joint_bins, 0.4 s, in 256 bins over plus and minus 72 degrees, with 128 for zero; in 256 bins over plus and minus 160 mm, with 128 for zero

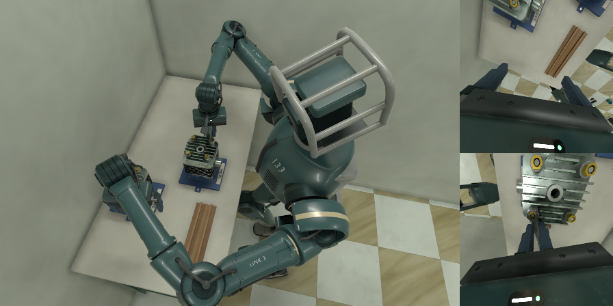R joints 114 55 -99 133 -73 90 -18, 314 -187 194, 0 -2 -100, 100 9 0, 12. L joints 106 28 -85 79 -78 104 -37, 510 132 277, 1 0 -100, -100 1 -1, 110. Torso joints 352. Base. Camera 271 432 1016, -3 -54 -84, -100 3 1

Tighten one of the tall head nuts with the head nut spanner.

129 128 127 130 129 127 156 0 128 128 128 128 128 128 128 255 128 128 128 128
